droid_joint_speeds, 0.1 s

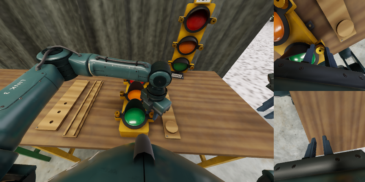R joints 113 95 -96 116 -84 106 -67, 320 -448 1024, 0 0 -100, 100 0 0, 20. L joints 94 7 -92 105 93 -87 -131, 339 -49 947, -1 1 -100, -75 -66 0, 30. Torso joints 375. Base. Head 3 44. Camera 111 4 1307, 72 4 -69, 5 -100 0

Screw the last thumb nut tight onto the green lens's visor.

[0.02, 0.01, 0.02, 0.04, 0.01, 0.02, 0.03, 0.82, -0.01, 0.04, 0.02, 0.05, -0.01, 0.01, 2.10, 0.73, -0.001, 0.000, 0.000, 0.00, 0.00, 0.00]
